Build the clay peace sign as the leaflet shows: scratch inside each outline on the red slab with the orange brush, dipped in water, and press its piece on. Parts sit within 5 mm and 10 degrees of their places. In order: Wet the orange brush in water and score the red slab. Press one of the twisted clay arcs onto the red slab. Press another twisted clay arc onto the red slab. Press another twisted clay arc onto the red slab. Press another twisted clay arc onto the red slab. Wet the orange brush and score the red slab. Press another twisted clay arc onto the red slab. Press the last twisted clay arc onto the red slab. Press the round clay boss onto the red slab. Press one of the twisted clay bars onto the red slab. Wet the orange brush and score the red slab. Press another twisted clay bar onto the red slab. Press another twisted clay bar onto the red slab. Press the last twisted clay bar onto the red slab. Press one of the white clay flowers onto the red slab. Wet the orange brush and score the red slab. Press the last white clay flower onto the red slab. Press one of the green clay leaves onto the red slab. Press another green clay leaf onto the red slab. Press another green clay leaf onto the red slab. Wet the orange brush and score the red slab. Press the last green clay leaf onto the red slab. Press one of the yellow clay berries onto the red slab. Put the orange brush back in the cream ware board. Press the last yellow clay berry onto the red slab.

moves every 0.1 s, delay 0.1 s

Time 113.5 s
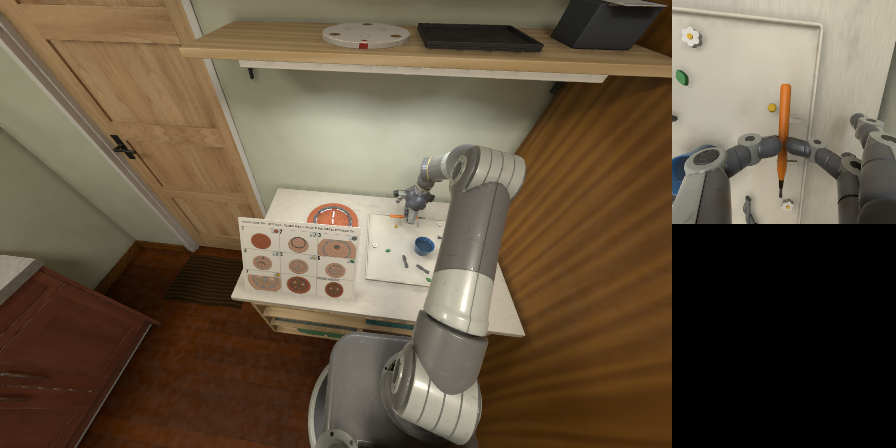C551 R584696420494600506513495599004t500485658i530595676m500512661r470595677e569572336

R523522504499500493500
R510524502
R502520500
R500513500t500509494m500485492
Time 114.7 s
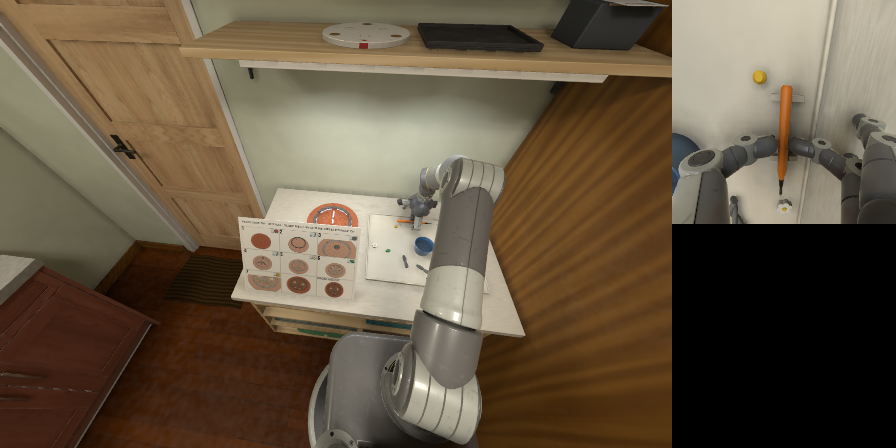C551 R591707421500600505512495599018t500478658i530606671m500519660r470605671e569580340

Ri500516489r500516489
Ri500511491m500499500r500512491
Ri500508493r500508494
hold
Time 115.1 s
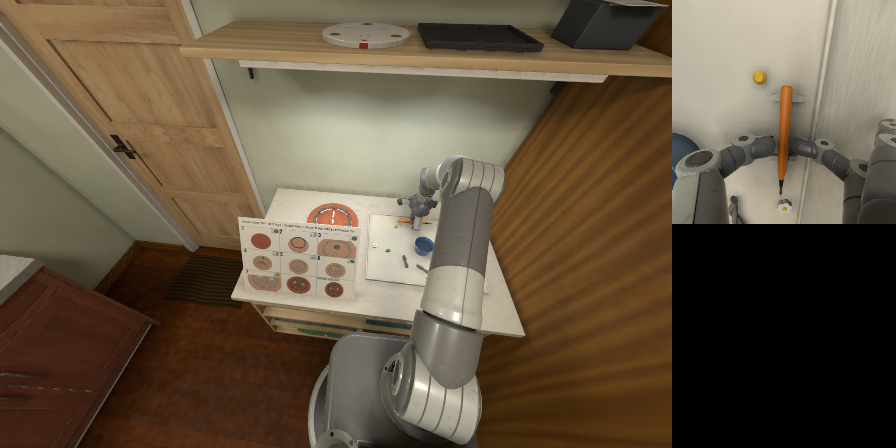C551 R591707421500600505512495599019t500478657i530620661m500520660r470622659e569580340

Ri500503497r500502498
Ri500503497
Ri500503497r500502498
Ri500503497r500504497
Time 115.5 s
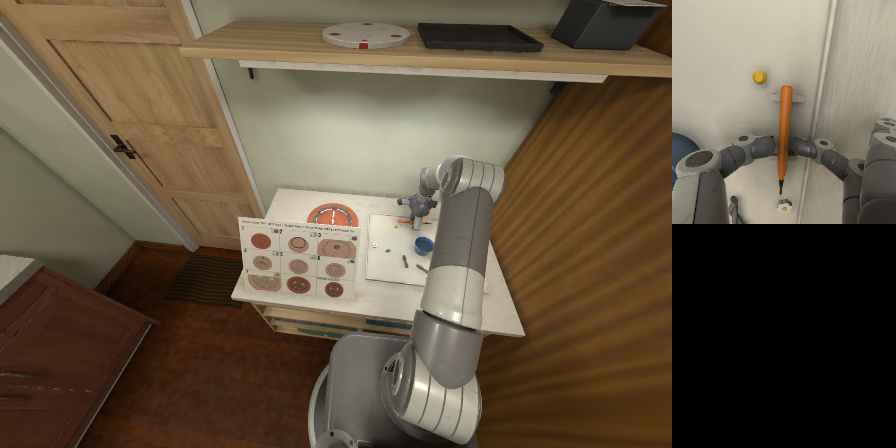C551 R591707421500600505512495599018t500478657i530618663m500519660r470622660e569580340

R500499500i500503497
R500494500r500502498
R501488499500501500500t500499500m500501500
R505482496500504500500
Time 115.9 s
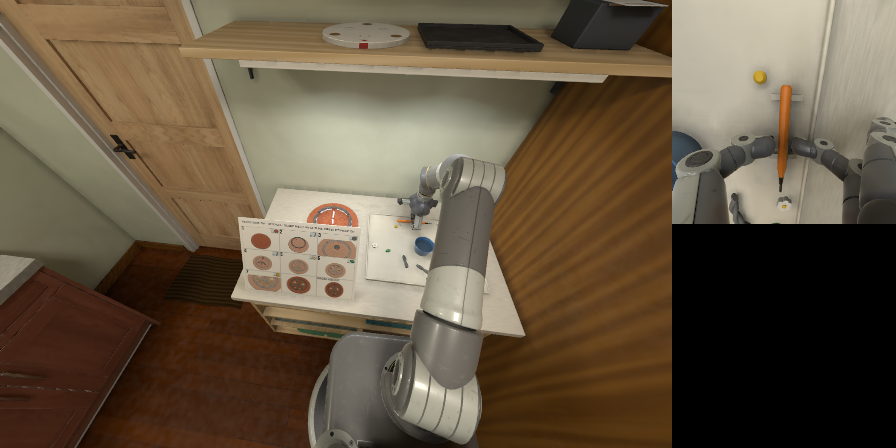C551 R591704421501600505513495599018t500478657i530616665m500519660r470625657e569578339

R512480492500507500500i500506495
R523486486501513500500
R532494479502519499500
R538498474502524499500i500505496
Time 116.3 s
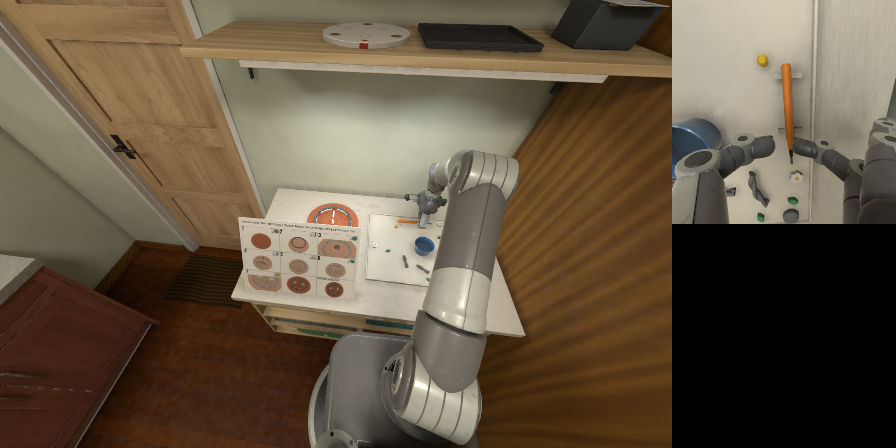C551 R600698415502600507532493595020t500477657i530618663m500520660r470625657e571571335

R540499468502527499500i500505496
R537500462502528499500i500505496
R533499457502529498500i500504496
R528499453502528498500i500503497
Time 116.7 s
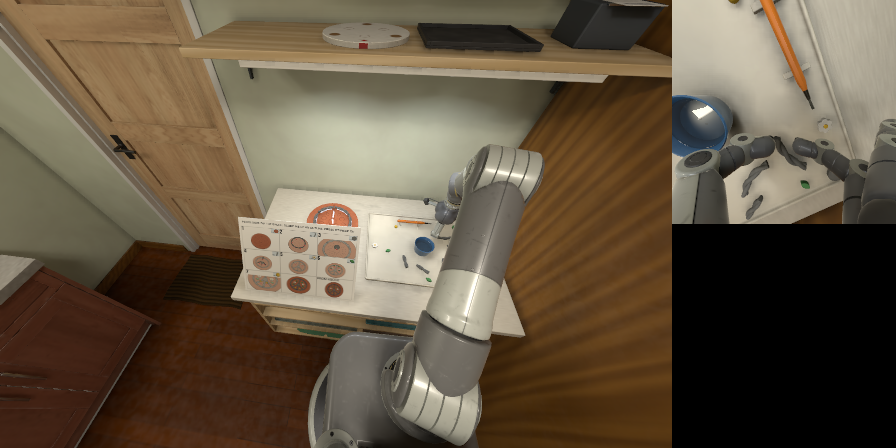C551 R617698399508599508568489572020t500477657i530623659m500520660r470624657e573564329

R522500453502526498500
R516500458501523498500
R511500466500518498500
R507500477500512498500
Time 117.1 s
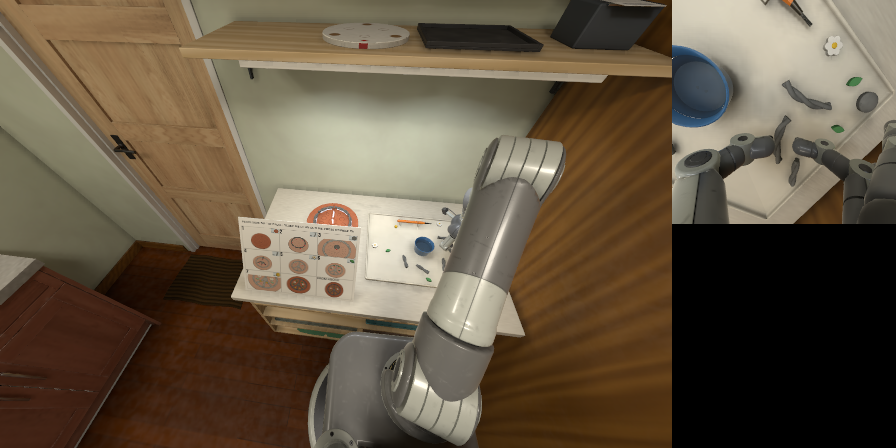C551 R624698380513599507589485543020t500477657i530624657m500520660r470624657e571557324

R505500486499507499500
R503500494499503500500
hold
R500500500500500500500
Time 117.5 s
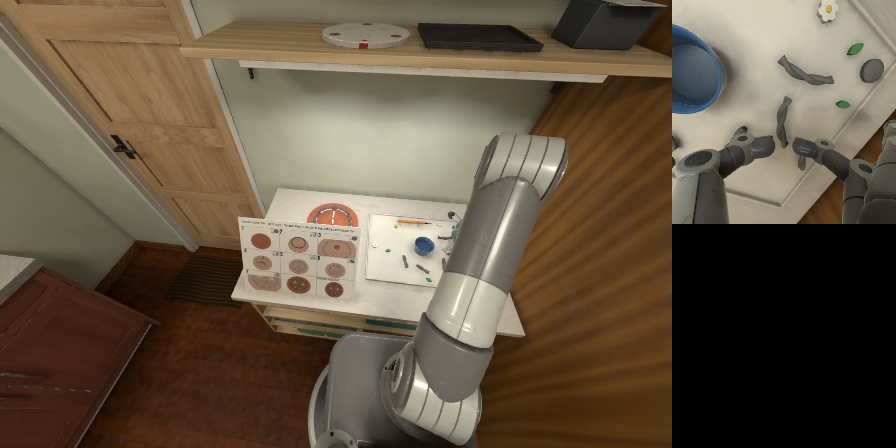C551 R626698376514599506591485537020t500477657i530624657m500520660r470624657e571556324

hold
hold
hold
hold
R499505504
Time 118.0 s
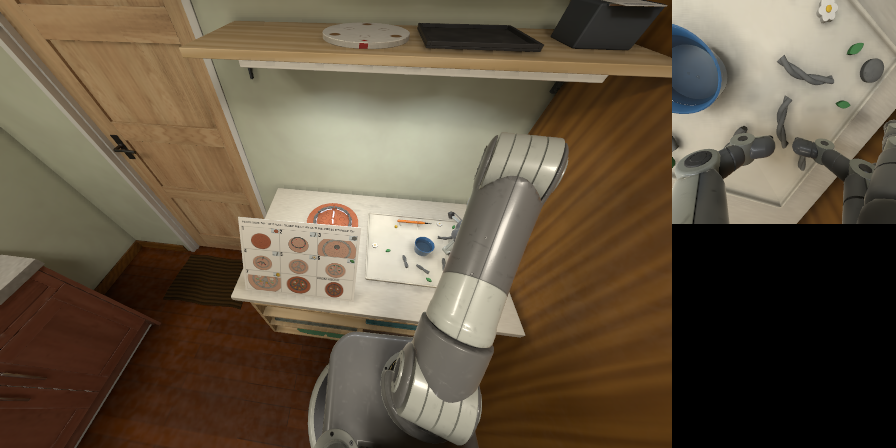C551 R626698376514599506591484537020t500477657i530624657m500520660r470624657e571556324

R498510508
R498517509
R498521507
R499516504
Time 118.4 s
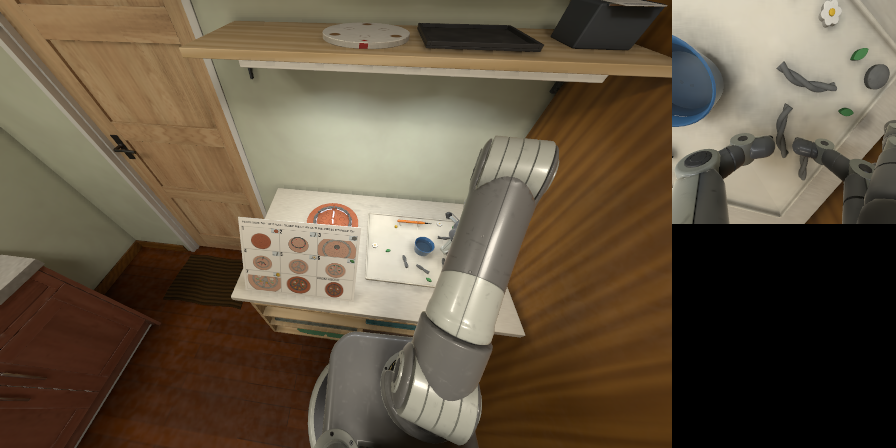C551 R625704379514599506591485537020t500477657i530624657m500520660r470624657e572562328

R500509501
hold
R500501499
R500500500
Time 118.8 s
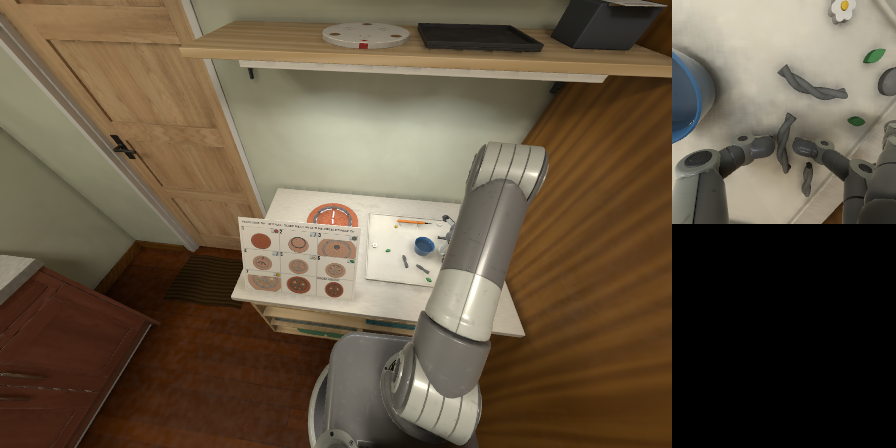C551 R625707380514599506591485537020t500477657i530624657m500520660r470624657e572563329

Rt500504501m500496500
Rt500505501m500495500
Rm500495500
Rt500504500m500495500
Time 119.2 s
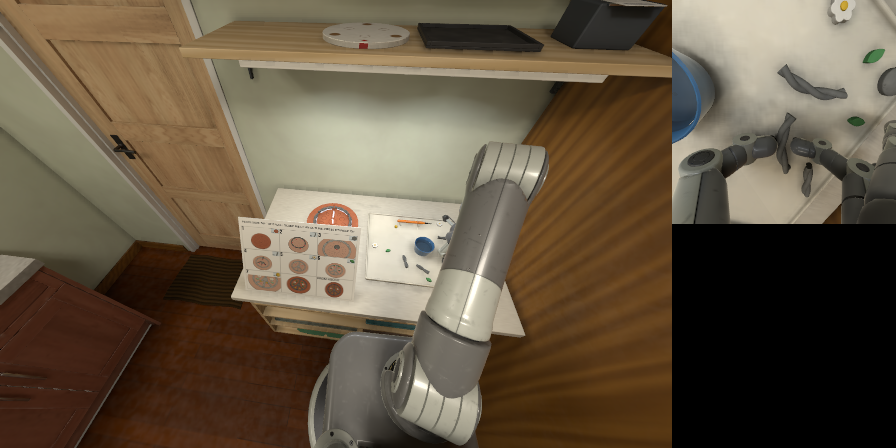C551 R625707380514599506591484537012t500481658i530624657m500516660r470624657e572563329

Rt500504500m500495500
Rm500495500
Rt500504500m500495500
Rt500501498i500499501m500497498r500499501
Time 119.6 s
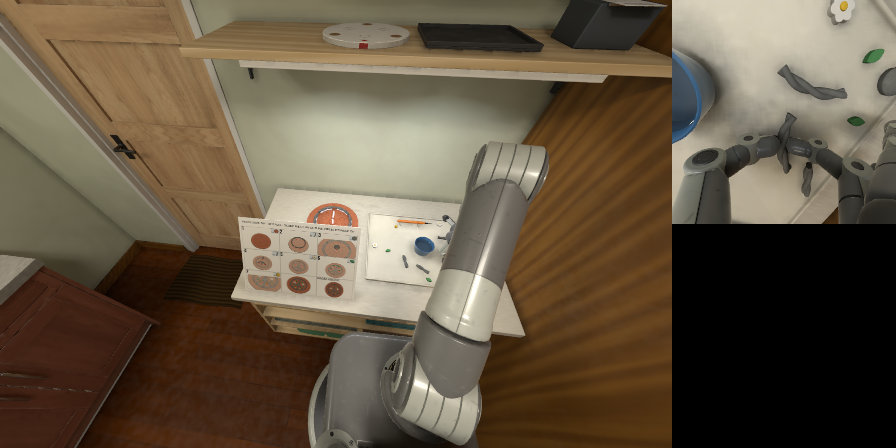C551 R625707380514599506591484537007t500483659i530624657m500513661r470624657e572563329

Rt500502497i500493506m500495496r500494505
Rr500493506
Rt500504498i500492506m500493497r500493506
Ri500492506m500494498r500492506
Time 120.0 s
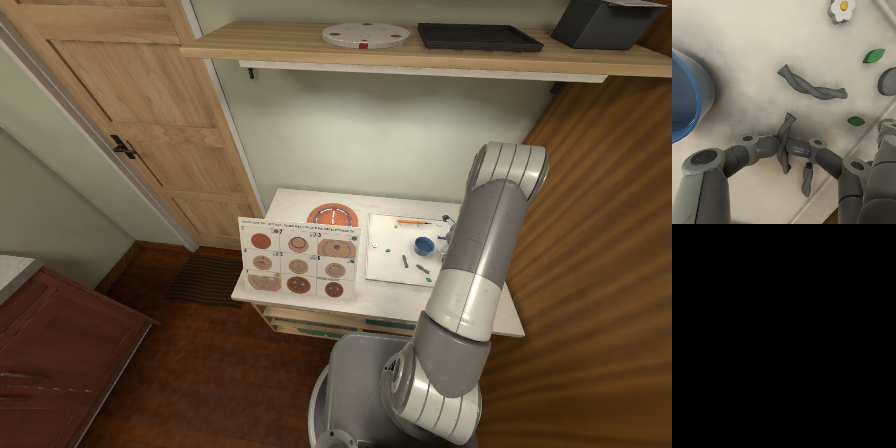C551 R625707380514599506591484537007t500482658i530618662m500513660r470618662e572563329

Ri500492506r500492506
Ri500492505m500494497r500492506
Ri500492505r500492505
Ri500492505
